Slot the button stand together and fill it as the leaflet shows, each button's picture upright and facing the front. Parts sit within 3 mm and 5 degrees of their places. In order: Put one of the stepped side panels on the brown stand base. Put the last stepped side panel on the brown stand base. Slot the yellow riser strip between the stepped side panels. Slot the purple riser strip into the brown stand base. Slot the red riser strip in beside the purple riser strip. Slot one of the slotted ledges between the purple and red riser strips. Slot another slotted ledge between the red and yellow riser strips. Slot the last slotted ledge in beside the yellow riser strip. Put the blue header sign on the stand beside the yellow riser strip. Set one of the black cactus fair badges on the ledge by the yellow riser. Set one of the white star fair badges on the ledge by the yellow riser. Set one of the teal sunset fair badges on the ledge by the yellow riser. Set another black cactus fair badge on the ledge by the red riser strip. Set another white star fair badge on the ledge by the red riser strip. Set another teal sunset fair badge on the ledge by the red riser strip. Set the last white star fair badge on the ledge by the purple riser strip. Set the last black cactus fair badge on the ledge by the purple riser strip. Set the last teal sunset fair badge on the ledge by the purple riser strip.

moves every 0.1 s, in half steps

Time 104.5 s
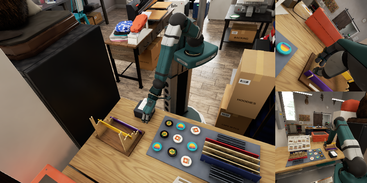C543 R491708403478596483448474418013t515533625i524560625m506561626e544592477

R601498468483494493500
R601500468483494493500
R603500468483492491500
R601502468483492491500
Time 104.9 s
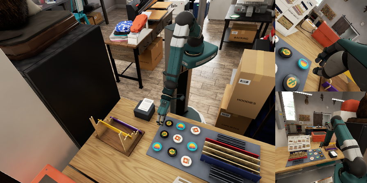C543 R513707396484594470451466419013t515533625i524560625m506561626e552590473

R601502468483492491500
R603502468484490489500
R603502468484490489500
R601500468484490487500
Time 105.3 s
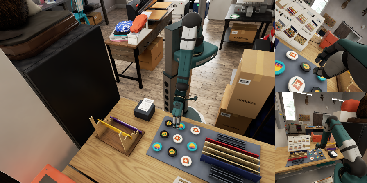C543 R535707388494590458454460421013t515533625i524560625m506561626e560591468

R601500468484490487500
R601500468484488487500
R603502468486488485500
R603504468486488485500
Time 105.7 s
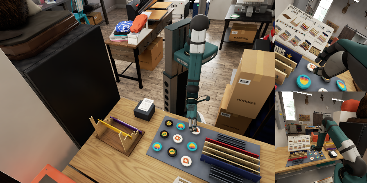C543 R558707381507585448456456422013t515533625i524560625m506561626e569593463

R601506468486488485500
R599514469487488483500
R599524469487488483500
R595536469489488484500
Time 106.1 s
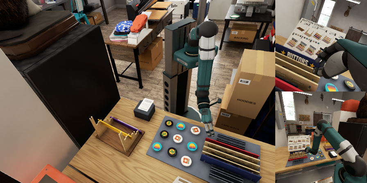C543 R579711374522578442458454422013t515533625i524560625m506561626e578600457

R593546470491490484500
R591548472491490482500
R586546473491490484500
R571538478492492486500
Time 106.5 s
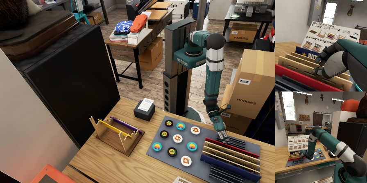C543 R599721368536571439458454422013t515533625i524560625m506561626e587613449

R552528485494494491500
R528514493497496495500
hold
hold
hold
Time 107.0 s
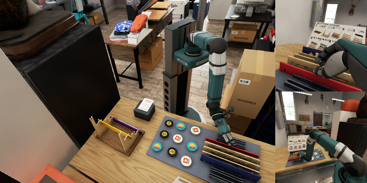C543 R604724366539568439458454422013t515533625i524560625m506561626e590619447

hold
hold
R498498498
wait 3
R500514502
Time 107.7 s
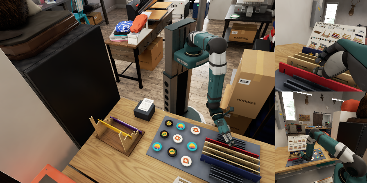C543 R604724366539568439458454422013t515533625i524560625m506561626e590618447

R502528502
R502528502
R500522502
R500518500
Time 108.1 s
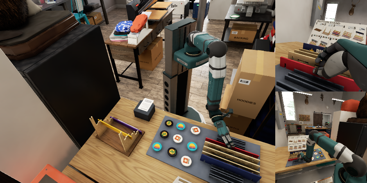C543 R604729366539568439458454422013t515533625i524560625m506561626e591623446

R500518500
R500518500
R500516500
R500508500
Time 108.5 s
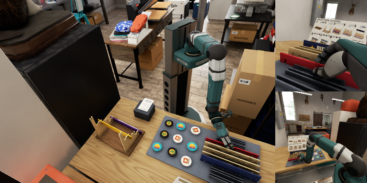C543 R604733366539568439458454422013t515533625i524560625m506561626e591627445

hold
hold
Rt500505499i500499500m500498499
Rt501515495i499494498m500493497
Rt503526490i498488496m499488495
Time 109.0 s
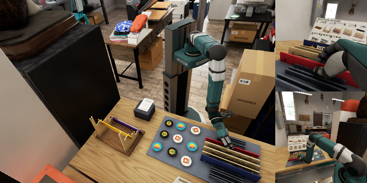C543 R604733366539568439458454422007t515537624i524559625m506558625e591627445

Rt504529486i497485494m499486493
R498500500t503526488m499490495
Rt502521491i498488495m500491496
R498496500t501513495i499491497m500494498
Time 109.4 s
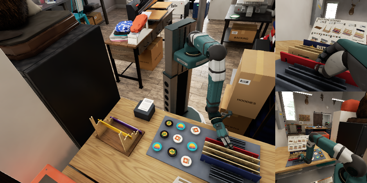C543 R604733366539568439458454422001t516541623i523558625m506555623e591627445

R498486500t501512495i499492497m500495498
R500480500t500511496i499493498
R502478500t500510496i499494498m499496498
R490468512502502500500t500509497
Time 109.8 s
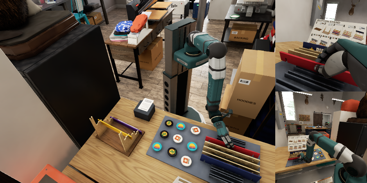C543 R604730366539568439458454422002t516540623i523557625m506555624e591624445

R466448532502506502500t500509497i500496498m499497498
R446432541505508505500m500496498
R435430533509510508500
R428432527510510510500t501512495i499495498m500495497
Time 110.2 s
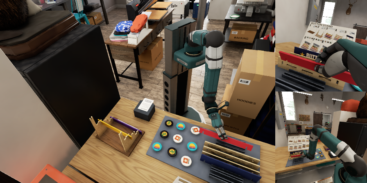C543 R593717373533572439456455422002t515540623i524557624m506556624e585608451

R424434525512510510500t501515494i498494498m499493497
R420440528514512511500t501516493i498493498
R417450531514512511500t502517493i499492498m499492496
R412466535514512511500m500492496
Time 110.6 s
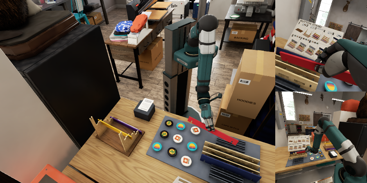C543 R575704380523580444452459422001t515540623i523557625m505556624e578592462

R408482538515514509500t502517493i499491497m500491496
R405492540515514509500i498492497
R403496541515514509500t501515494i498493497m500492496
R403498541515514507500t501514495i499494498m500493497
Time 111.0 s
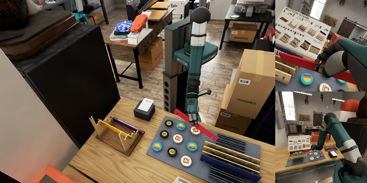C543 R555702389512587452447464423001t515540623i523556625m506555624e570586470

R403500541515514507500t501513495
R403500543517514507500i499495498m499494497
R403500543517514505500t501512495
R403498543515514505500t501511496i499496498
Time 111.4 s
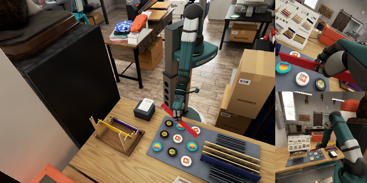C543 R534702398503592462440471425001t515540623i523557625m506555624e562583476

R403498543515514505500m500495497
R401498543516514503500t501512495i499495498m500494497
R403498543516514501500t501514495i499494498
R403498543516512501500t501515495i499493498m499493497
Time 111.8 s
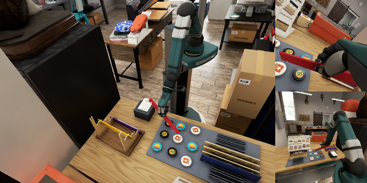C543 R513702408498596473433479429001t515540623i523557624m507555624e555581481

R401500543516512501500t501515494m499492496
R401502543516512501500
R402508545516510499500t501514495m500492497
R404516545516510499500t501512496i499494498m500493497
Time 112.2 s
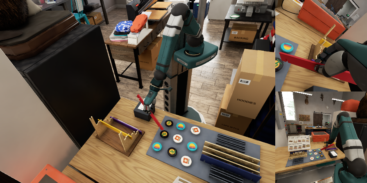C543 R492703417497599485427487433001t515540623i524557625m506555624e547583485

R405522543514510499500t500511496i499495498
R405528543514508499500t500510496i499496499m499494497
R405530543513508498500t500509497i499497499m499495498
R416526537511506498500t500508497
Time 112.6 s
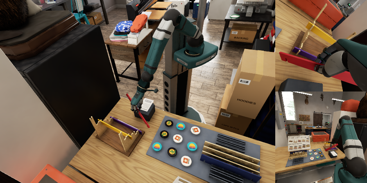C543 R472709427498600496422496437002t515539624i524557625m506555624e536590486

R435520531509504498500m499496498
R460518521506502499500t500507498i500497499
R484522511t500506498i500498499
R493524505502498502500t500504499i500499500m500497499
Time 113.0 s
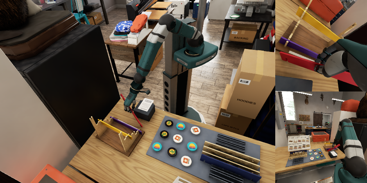C543 R463714431500600501421500439002t515539624i524557625m506555624e531595486

R489520506503496505500
R484520509505492505500t500505498
R482520509507490505500t500506498i499498499m500496498
R482520507507490505500
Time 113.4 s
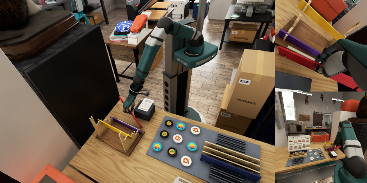C543 R460718433496600505424500434003t515539624i524557625m506556625e528599486

R485520505507490507500
R483520505505490507500
R483524503505490507500i500497500m500495498
R484522501507490507500t500507498
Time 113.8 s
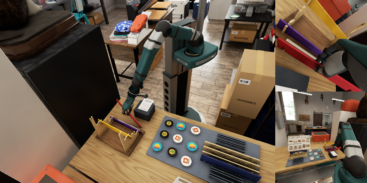C543 R456723434490599509430500429002t515539624i523557625m506556625e525604485

R486524501507490507500
R486524499505490507500t500506498i500498499
R486524497505490507500t500504499i500499499m500496498
R486524497505490507500t500503499m500497498
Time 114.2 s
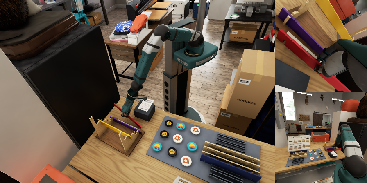C543 R452729434485598513435500424002t515539624i524557625m507555625e522609484

R489526496507490507500
R491524496505490507500i499500500m499498499
R493518495503492505500t500504499
R494514497503494505500t500505499i500499500m499497499
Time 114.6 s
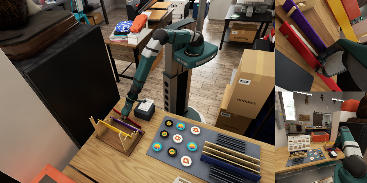C543 R450734433479597515441500419003t515538624i523557625m506556625e521614482

R494512497501494504500
R496510497502496502500m500496498
hold
hold
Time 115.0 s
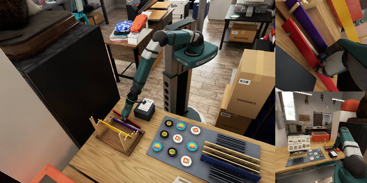C543 R449735432477596516443500418003t515538624i524557625m506555624e520616482

Rt501503499m500498499
Rt500501500i500499500m500499500
Rt500499500i500501500m500501500
Rt500497500i500504500m500504500
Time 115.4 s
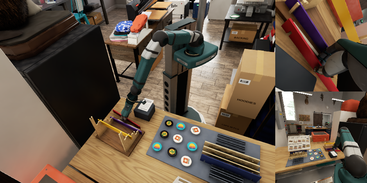C543 R449735432477596516443500418004t515537625i524557625m506555624e520616482

R500502500
Ri500502500
Rt500498500
Rm500501501
hold
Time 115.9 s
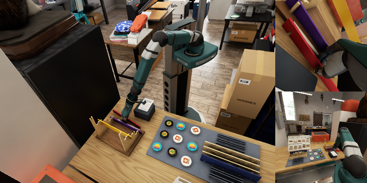C543 R449736432477596516443500418011t514534624i524560625m506560625e520616482

Rm500501501
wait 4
R502500502
hold
hold
hold
Rt501503499i500499499m500498499
Rt502514496i499494498m500494497
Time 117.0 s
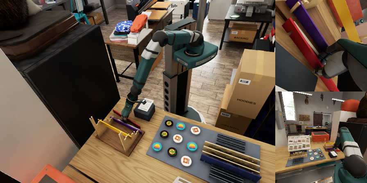C543 R449736432477596516443500418011t515534624i524560625m506560625e520616482

Rt501505499i500498500m500498499
Rt502514495i499494498m500494497
Rt503522490i498488496m499489495
Rt503526487i497486494m499487494
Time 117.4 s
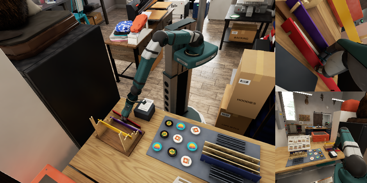C543 R449736432477596516443500418001t516541623i524557624m506557624e520616482

R500492500
R500478500t503524488
R499454494t503523490i498487495
R495426481497500504500t502521490i498488495m499489495
